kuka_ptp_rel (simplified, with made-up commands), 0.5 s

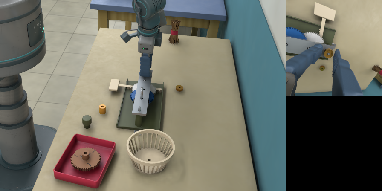R joints 14 54 100 22 30 -34, 571 -89 81, 1 19 -98, -1 98 19, 35. Torso joints 256. Camera 656 -1173 771, -7 80 -60, 99 12 5

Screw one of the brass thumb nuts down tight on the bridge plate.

PTP_REL {A1 -2.70, A2 1.79, A3 -4.81, A4 -17.95, A5 8.82, A6 -45.17}
